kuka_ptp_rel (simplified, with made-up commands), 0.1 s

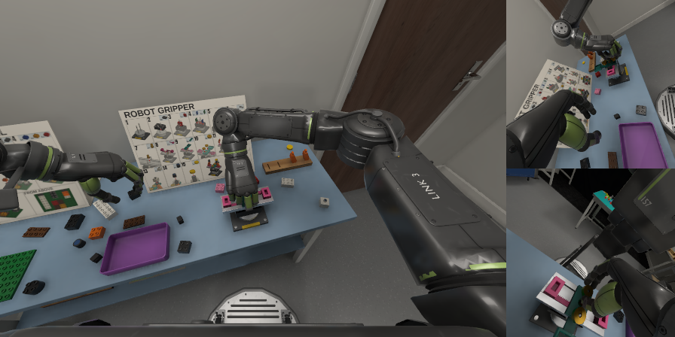R joints 90 2 -99 72 123 -103 -124, 379 16 950, 0 0 -100, -96 -27 0, 19, tips 15 31 124, 24 65 125, 6 65 125, -10 40 66, -21 39 59. L joints 104 96 -94 129 106 -63 -19, 338 306 1038, 1 0 -100, -64 77 0, 31, tips 15 -24 124, 24 -70 126, 6 -70 125, -10 -40 66, -21 -39 59. Torso joints 434. Base. Head 0 49. Camera 100 3 1401, 66 0 -75, 0 -100 0

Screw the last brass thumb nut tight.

R: PTP_REL {A1 0.23, A2 1.27, A3 -0.47, A4 0.67, A5 1.72, A6 2.50, A7 3.57}
R: GRIP(1.6)
R: SET_thumb({thumb_x 1.1, thumb_y 3.0, thumb_z -0.7})
R: SET_index({index_x -1.0, index_y -0.9, index_z -0.5})
L: PTP_REL {A1 -0.06, A2 0.01, A3 -0.07, A4 0.04, A5 -0.08, A6 0.10, A7 0.01}
L: GRIP(31.4)
